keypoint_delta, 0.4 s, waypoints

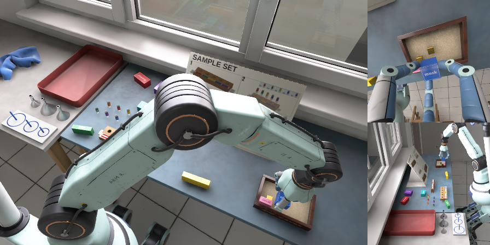R 323 738 302, 3 100 9, 34 7 -94, 43, tips 0 -29 147, 26 14 147, -25 15 147. Base. Camera 830, 2 78 62, 100 -2 0

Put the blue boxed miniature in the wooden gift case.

R499506501507502485497500513t500504499i494497498m505497498 B500500500
